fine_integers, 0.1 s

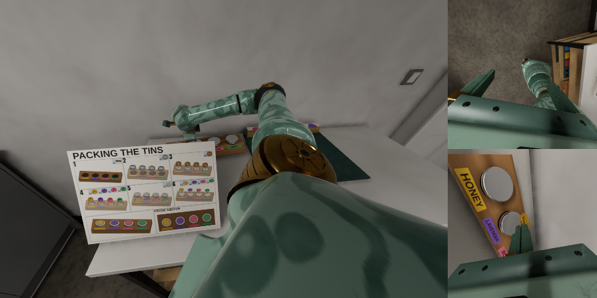R 443 -601 132, 31 -57 -76, 42 -63 65, 0. L 360 309 329, 0 0 -100, 0 -100 0, 110. Base. Head -70 39. Camera 85 -81 537, 27 -73 -63, -94 -34 0
44342,-60064,13197,23429,6867,1963,38,35987,30929,32907,-31413,-18,-6,11000,0,0,0,-12197,6810

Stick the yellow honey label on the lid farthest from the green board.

49968,-57575,12695,23789,7022,2408,0,35988,30943,32893,-31427,-22,4,11000,2,2,1,-12176,6809
